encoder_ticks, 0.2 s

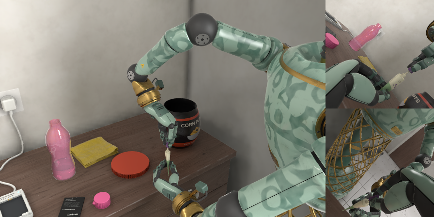R joints 118 -12 -22 79 -132 84 16, 360 -144 144, -3 2 -100, -68 73 3, 0, tips 13 32 105, 14 48 106, 5 38 52. L joints 51 -2 47 54 -83 61 81, 358 -142 71, -10 -98 18, -99 11 5, 3, tips 13 -31 105, 18 -46 105, 3 -46 105. Torso joints 543. Camera 363 538 599, 1 -89 -46, -100 -1 0
3395,1912,1797,2951,547,3005,2226,0,13,32,105,14,48,106,5,38,52,2625,2023,2586,2667,1101,2747,2975,3,13,-31,105,18,-46,105,3,-46,105,543

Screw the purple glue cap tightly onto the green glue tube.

3396,1911,1798,2955,547,3003,2224,0,15,41,101,15,39,103,5,38,52,2625,2023,2586,2667,1101,2747,2975,0,15,-41,101,17,-39,103,4,-44,104,543
